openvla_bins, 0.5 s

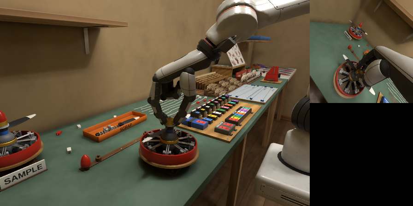R 44 40 556, -4 95 31, -96 -13 26, 16, tips 22 48 176, 34 83 177, 8 87 178, -14 57 88, -30 57 80. Base. Camera 334, 1 -96 -29

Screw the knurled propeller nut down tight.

128 130 129 128 194 148 1 129 137 123 127 123 125 128 123 125 128 129 123 127 129 125 128 128 128
